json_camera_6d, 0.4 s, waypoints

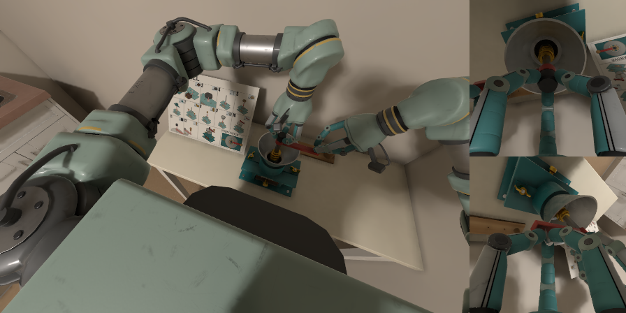R 255 -29 470, -49 28 83, -79 -55 -28, 5, tips 0 -12 144, 9 4 146, -8 5 146. L 148 -67 489, 0 53 85, -100 -8 5, 21, tips 0 18 147, 16 -10 146, -17 -9 146. Base. Camera 639, 0 -53 -85
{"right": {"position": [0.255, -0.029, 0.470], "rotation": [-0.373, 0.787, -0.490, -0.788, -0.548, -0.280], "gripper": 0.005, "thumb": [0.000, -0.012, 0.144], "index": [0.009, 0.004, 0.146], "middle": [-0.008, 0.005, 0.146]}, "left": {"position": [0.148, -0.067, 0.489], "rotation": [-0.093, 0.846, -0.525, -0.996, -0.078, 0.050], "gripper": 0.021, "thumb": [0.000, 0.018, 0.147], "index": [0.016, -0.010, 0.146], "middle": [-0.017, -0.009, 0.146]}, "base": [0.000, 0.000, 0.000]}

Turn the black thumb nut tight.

{"right": {"position": [0.255, -0.029, 0.469], "rotation": [-0.375, 0.787, -0.490, -0.786, -0.550, -0.283], "gripper": 0.000, "thumb": [0.000, -0.001, 0.139], "index": [-0.010, -0.005, 0.133], "middle": [0.010, -0.006, 0.133]}, "left": {"position": [0.147, -0.067, 0.488], "rotation": [-0.435, 0.765, -0.475, -0.900, -0.370, 0.229], "gripper": 0.006, "thumb": [0.000, 0.007, 0.141], "index": [0.004, 0.001, 0.139], "middle": [-0.003, -0.002, 0.139]}, "base": [0.000, 0.000, 0.000]}
